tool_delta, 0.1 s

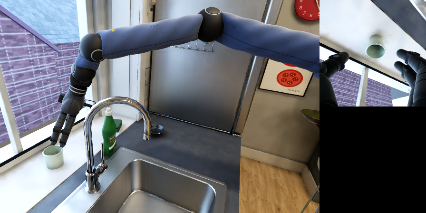R -343 418 624, -36 93 -4, 17 3 -99, 104, tips 0 -64 176, 15 62 178, -15 62 178. Camera 570, 3 41 91, 100 -8 0

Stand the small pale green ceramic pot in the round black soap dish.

R496506534498498504501t500500500i500501500m500501500
